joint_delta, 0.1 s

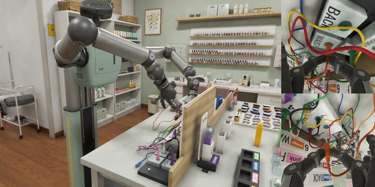R joints 111 31 -118 107 -33 4 17, 577 8 1033, 26 53 -81, -88 47 3, 5, tips 0 -14 145, 23 78 145, 0 9 146, -23 78 145. L joints 97 50 -122 92 -30 21 -20, 605 183 919, 17 -57 -80, 94 33 -4, 2, tips 0 9 144, 23 -87 141, 0 -10 146, -23 -84 142. Torso joints 768. Base. Camera 915 -890 1323, -51 83 -23, 85 53 1

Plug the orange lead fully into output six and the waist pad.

R497489504491498500504495t500524488i500500500m500464476r500500500 L510510499507487503498517t500511501i500485489m500491501r500486491 B500500500
